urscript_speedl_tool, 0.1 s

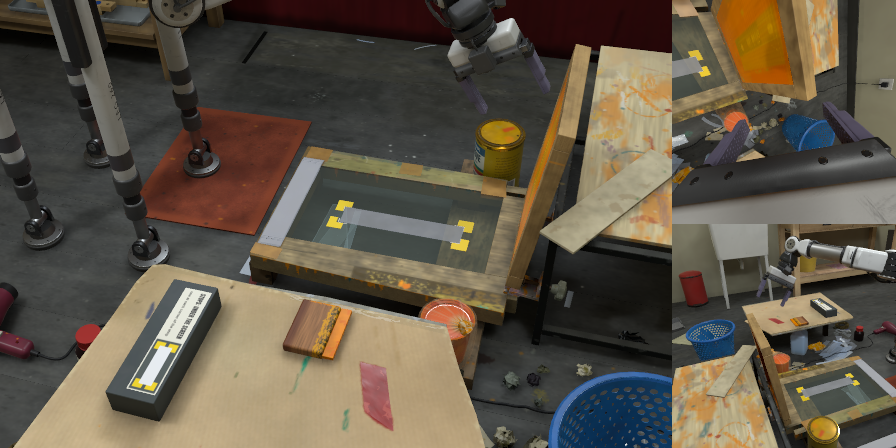R 252 802 1155, 49 86 -16, 82 -51 -27, 103. Base. Camera 1359, -3 68 73, 100 5 0

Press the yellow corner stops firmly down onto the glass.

speedl(in_tool([0.003, -0.105, -0.058, 0.00, 0.00, 0.00]), a=5)
rq_move(0)
set_base([0.000, 0.000, 0.00])
